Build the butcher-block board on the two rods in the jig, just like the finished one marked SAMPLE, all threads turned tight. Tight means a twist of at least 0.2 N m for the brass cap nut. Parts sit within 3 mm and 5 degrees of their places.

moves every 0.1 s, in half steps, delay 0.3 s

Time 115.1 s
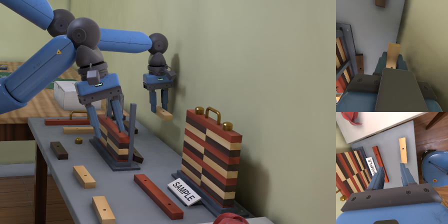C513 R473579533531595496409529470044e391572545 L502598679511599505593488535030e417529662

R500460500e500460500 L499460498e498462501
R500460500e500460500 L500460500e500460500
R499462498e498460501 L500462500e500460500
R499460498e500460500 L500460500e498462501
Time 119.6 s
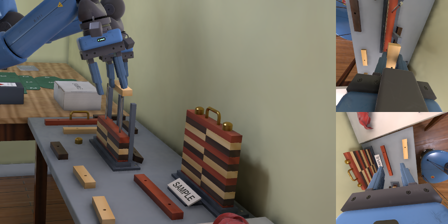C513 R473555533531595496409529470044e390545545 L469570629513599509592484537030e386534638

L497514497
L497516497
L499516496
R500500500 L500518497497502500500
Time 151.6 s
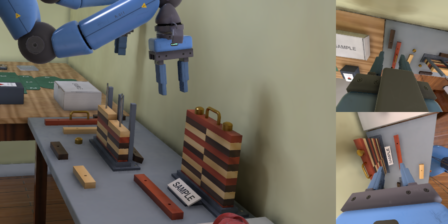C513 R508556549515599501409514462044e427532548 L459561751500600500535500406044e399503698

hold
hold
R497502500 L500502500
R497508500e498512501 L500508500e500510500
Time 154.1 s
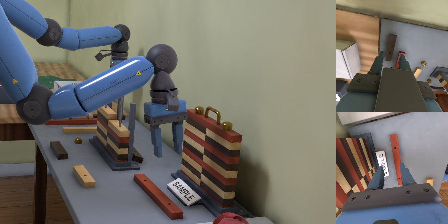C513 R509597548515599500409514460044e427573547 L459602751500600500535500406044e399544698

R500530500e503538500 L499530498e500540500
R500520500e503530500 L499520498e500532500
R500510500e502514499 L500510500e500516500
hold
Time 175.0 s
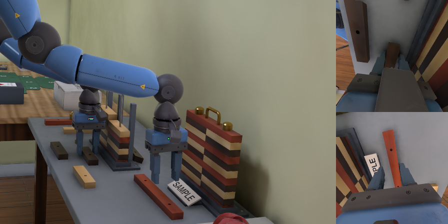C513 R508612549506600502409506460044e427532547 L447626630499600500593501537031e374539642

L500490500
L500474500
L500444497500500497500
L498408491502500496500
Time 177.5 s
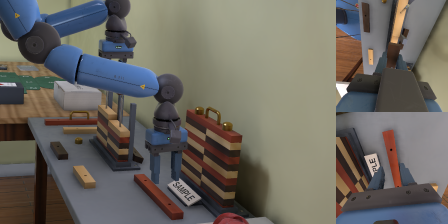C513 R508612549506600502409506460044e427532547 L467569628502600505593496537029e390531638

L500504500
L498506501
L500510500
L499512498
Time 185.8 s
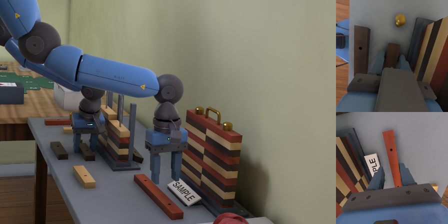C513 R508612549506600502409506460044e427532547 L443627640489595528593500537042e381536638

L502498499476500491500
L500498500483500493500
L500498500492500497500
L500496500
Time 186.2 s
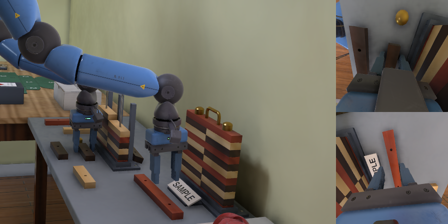C513 R508612549506600502409506460044e427532547 L443627640498600506593500536042e371540644

hold
L500498500
hold
L500498500
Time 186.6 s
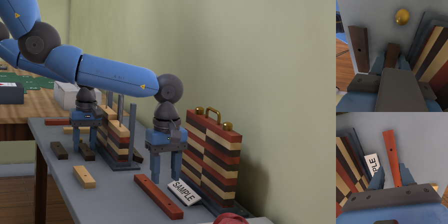C513 R508612549506600502409506460044e427532547 L444626640500600500593500536042e368541645

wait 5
L500500500500500500460
L500500500500500500460
L500498500500500500460
hold
L498500501500500500467
hold
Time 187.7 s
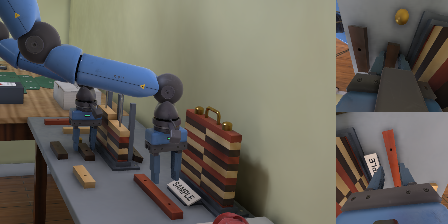C513 R508612549506600502409506460044e427532547 L444626640500600501593500536042e368541645

L500492500
L499480498
L500454497
L500426494502500496500
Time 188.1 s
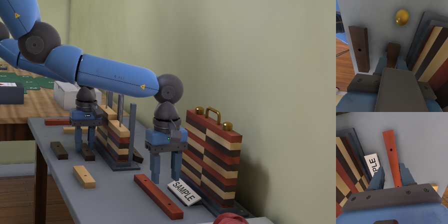C513 R508612549506600502408506460044e427532547 L444626640500600501593500536029e368541645

L507404486
L513392475503500497500
L522386467
L531388465503500500500
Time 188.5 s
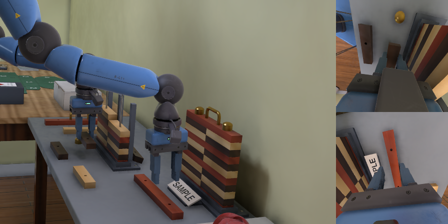C513 R508612549506600502409506460044e427532547 L444610638502600501593498536029e364543645

L538392464
L543396467501500502500
L548410473501498502500
L551432482503498500500
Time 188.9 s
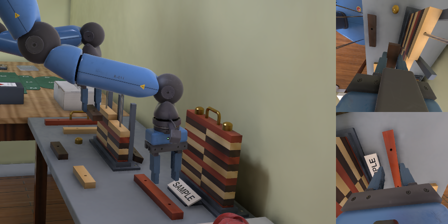C513 R508612549506600502408506460044e427532547 L451586631503600503593496536029e371540642

L545454490
L530474495
L517486498
hold
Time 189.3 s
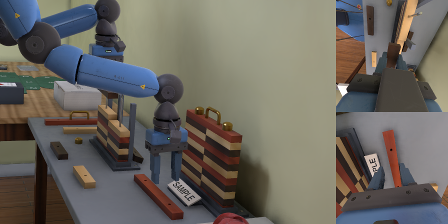C513 R508612549506600502408506460044e427532547 L460571627502600505593496537029e382535639

hold
hold
hold
hold
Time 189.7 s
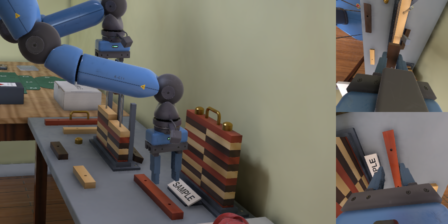C513 R508612549506600502409506460044e427532547 L463569627502600505593496537029e387533638

L507500502
L514500504
L519500507
L522502507
L518502505
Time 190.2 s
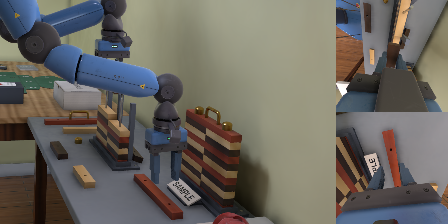C513 R508612549506600502409506460044e427532547 L464569627502600505593496537029e387533638

L511502504
L504504502
hold
L500502500
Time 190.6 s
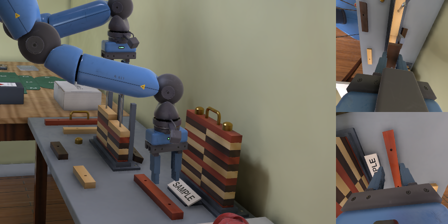C513 R508612549506600502408506460044e427532547 L468569628502600505593496537029e391530638

L500500500
hold
hold
hold
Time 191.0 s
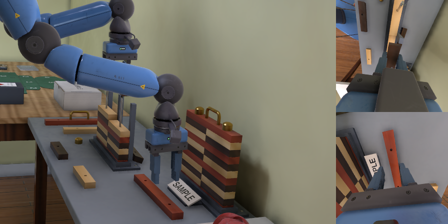C513 R508612549506600502409506460044e427532547 L469570628502600505593496537029e391530639

L497500500500498500500
L497502500
L498504501
L498506501
L500506500
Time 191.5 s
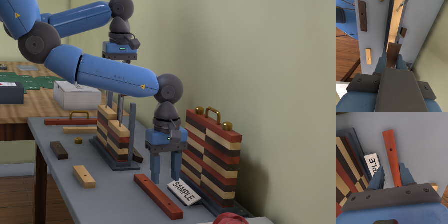C513 R508612549506600502409506460044e427532547 L469570628502600505592496538029e391530639

L500504500
L500502500
hold
hold
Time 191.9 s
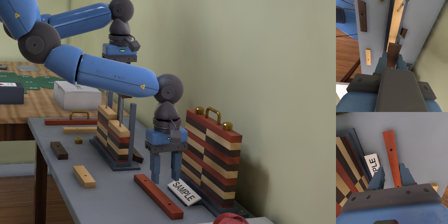C513 R508612549506600502409506460044e427532547 L469571628502600505592496538029e391530639

hold
L499504498
L497508497
L497514497
L497516497
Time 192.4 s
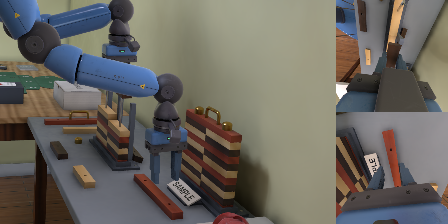C513 R508612549506600502409506460044e427532547 L469572628502600505592496538029e390531639

L499520498496500501500
L500520500493500501500
L500512500
hold
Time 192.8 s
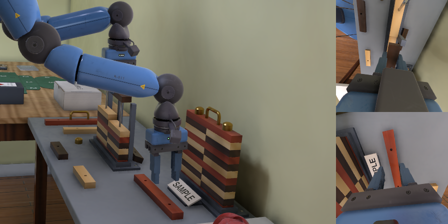C513 R508612549506600502409506460044e427532547 L468576628502600504592497538029e390531639

hold
hold
hold
hold
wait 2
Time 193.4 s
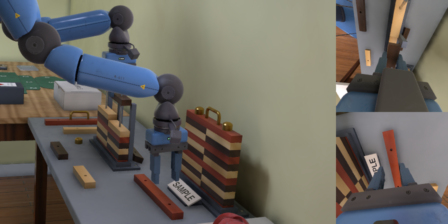C513 R508612549506600502409506460044e427532547 L469577628502600502592497538029e389531639

L500498497
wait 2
R499510498 L500512497
R497522497 L502528499
R497532497 L499546498498500501500
R497538497 L500558500
R499542498 L502562499498500501500
R500540500 L502558499
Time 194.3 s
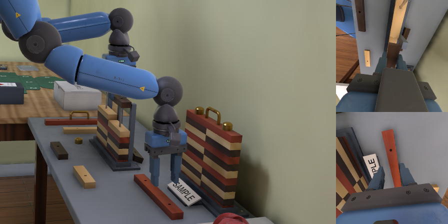C513 R507616549506600502409506460044e429532547 L469582628502600502592497538029e389532640

R500530500 L502542499498502501500
R499516498 L502524499
R499506498
L499500498
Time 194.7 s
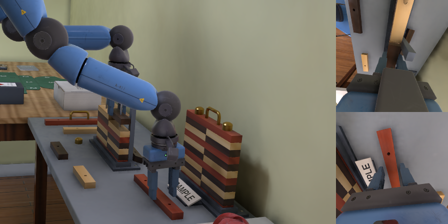C513 R507625548506600502408506460044e434528547 L469595628500600501592499538029e390531640

hold
hold
hold
R500500500500500500460 L499500498499500498515
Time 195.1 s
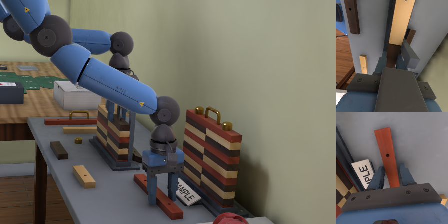C513 R507626548506600502408506460044e434528547 L469597628500600501593500538029e390531640

R500500500500500500460
R500498500500500500460
R500498500500500500465
hold
L500498500
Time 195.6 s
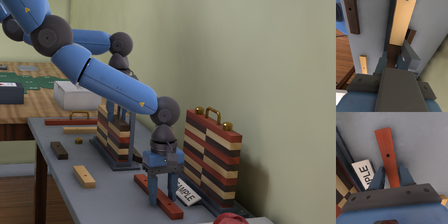C513 R507626548506600502408506460035e434528547 L469597628501600500593499538029e389531640

R500494500 L500490500
R500484500 L500476500
R498470501 L498452501
R498454501 L497426500
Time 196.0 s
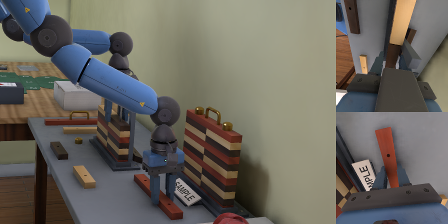C513 R507626548506600502408506460030e434528547 L469597628501600500593499538044e389531640

R496446511501502502500 L497422500
R497444530501506502500 L498434501
R497446551501508502500 L495454512500506503500
R493446570501510502500 L488472532500516503500
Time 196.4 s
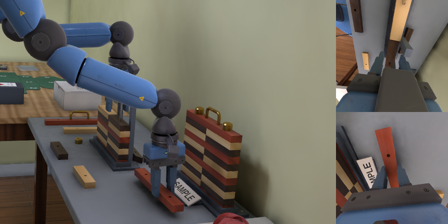C513 R507618549506600502408506460030e428532547 L469584628501600500593499538044e389531640

R492442582501512502500 L481482557500528500500
R489442584501510502500 L472486578500540500500
R486440584503506500500 L466488591500546500500
R482440582503504500500 L466488597500550500500
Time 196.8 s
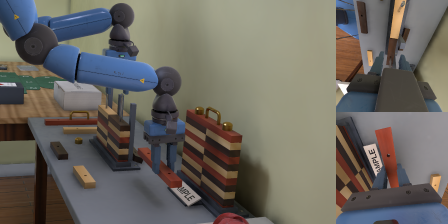C513 R506608559505600503406506466030e425534551 L468575631500600500595500532044e389532641

R479440582503504500500 L466490597500552500500
R479442582 L466492594502552499500
R476444582 L464500593502552499500
R475446583503498500500 L463514591501552502500
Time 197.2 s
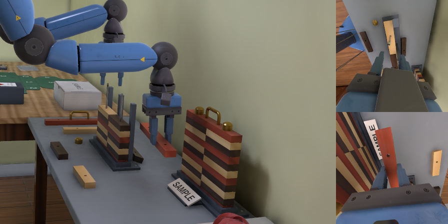C513 R502593580505600504404506472030e421535558 L460572653501600499600499494044e382536650

R469448583 L464534583501552502500
R464450583503496500500 L464556571503552500500
R458456582 L469572559503552500500
R451464581502494499500 L473584548501552502500
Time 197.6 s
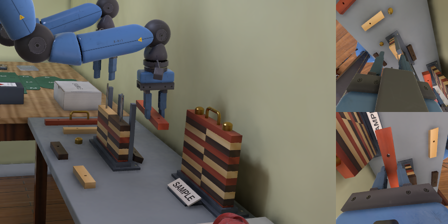C513 R496581598506600505404507472030e420534565 L451574673501600499590499456044e375538656

R446472577502492499500 L476590542501550502500
R446480572502494499500 L476592540503546500500
R451486562502494499500 L479584537502542499500
R457490548502494499500 L482572531500536500500
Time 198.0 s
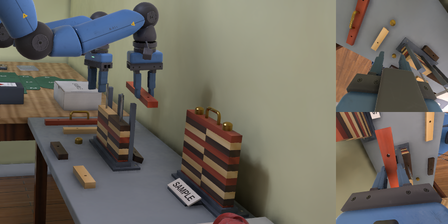C513 R488572614506600506405508469030e418534570 L445588685500600499569499428044e371540658

R469494535502496499500 L487554522500528500500
R482496522 L492534512502518499500
R489498509 L497516505503508500500
hold
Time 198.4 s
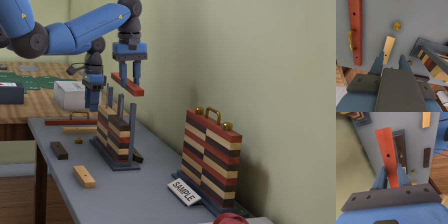C513 R477569628507600507407509465030e414534575 L440607693500600499542500409044e369540660

L500500500500500500500
R500498500500498500500
hold
hold
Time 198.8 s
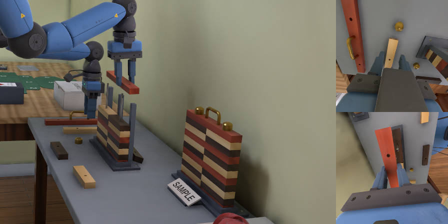C513 R474569631508599507407510464030e413534576 L439612695500600500534501406044e369540660

hold
hold
R495498497
R488500495503500500500
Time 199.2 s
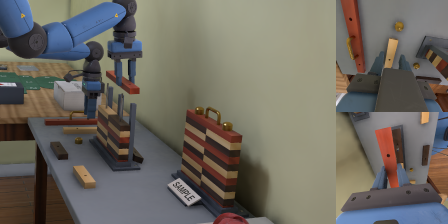C513 R474569631507599507408509463030e413534576 L439612695500600500535500406044e369540660

R482502492
R479502489502502499500
R484502490
R490502495
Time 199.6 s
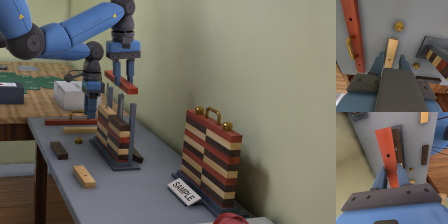C513 R472569630507599508408510463030e412535575 L439612695500600500535500406044e369540660

R494504500
R497506500
R499508498
R499508498
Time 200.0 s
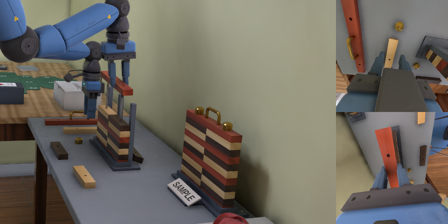C513 R469570629508599508407511464030e409537573 L439612695500600500535500406044e369540660

R499508498
R497508497
R499512496
R500516497
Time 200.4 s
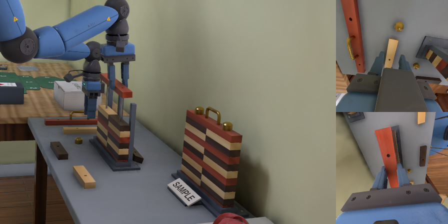C513 R469571629508599508407511464030e408537572 L439612695500600500535500406044e369540660

hold
hold
R499500496
hold
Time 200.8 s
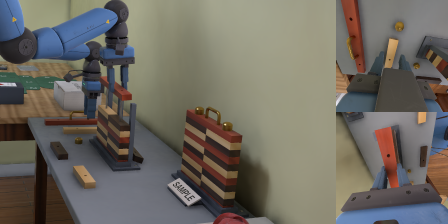C513 R469574629508599508407511464029e408538572 L439612695500600500535500406044e369540660

hold
hold
R502496496
R502490496
R502482496
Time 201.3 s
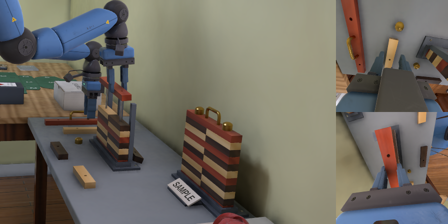C513 R469574629508599508407511464029e407538571 L439612695500600500535500406044e369540660

R499478496
R499482496
R502488499
R508494503
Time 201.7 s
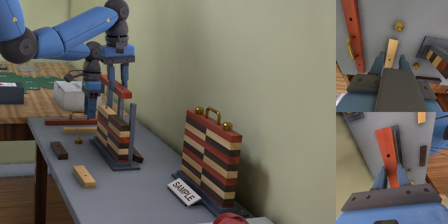C513 R469571628508599508407510464029e408537572 L439612695500600500535500406044e369540660

R514496507501500502500
R519496510
R523496511503500500500
R521496508
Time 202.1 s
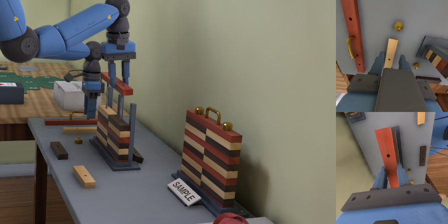C513 R470570628508599508407510464029e409537573 L439612695500600500535500406044e369540660

R512496505
hold
hold
hold
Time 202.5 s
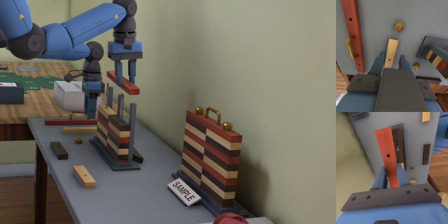C513 R474569631507599509407510464029e413535575 L439612695500600500535500406044e369540660

hold
hold
R493500495500498500500
R486500493
R479500492
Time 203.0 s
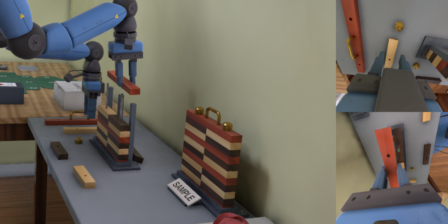C513 R474569631508599509407510464029e413535575 L439612695500600500535500406044e369540660

R476502491
R482502495501500502500
R489502496
R495504497
